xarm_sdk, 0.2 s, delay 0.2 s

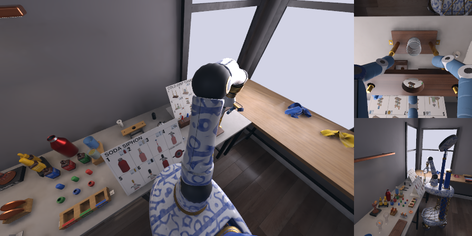R 301 -403 257, 8 -3 -100, 50 86 2, 80, tips 0 -44 146, 39 22 146, -48 28 146. Base. Camera 8 109 789, 56 -35 -75, -53 -85 0
arm.set_servo_cartesian([301.3, -402.8, 256.6, 178.9, 4.8, 149.7])
arm.set_gripper_position(479)
arm.move_thumb(0.0, -44.3, 146.2)
arm.move_index(38.6, 22.4, 146.2)
arm.move_middle(-48.0, 27.5, 146.2)
base.move(0.0, 0.0, 0.0)

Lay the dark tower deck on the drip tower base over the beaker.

arm.set_servo_cartesian([299.9, -404.5, 262.1, 181.0, -1.0, 150.6])
arm.set_gripper_position(389)
arm.move_thumb(0.0, -43.9, 146.1)
arm.move_index(38.8, 22.6, 146.2)
arm.move_middle(-36.8, 21.5, 146.2)
base.move(0.0, -0.1, 0.0)
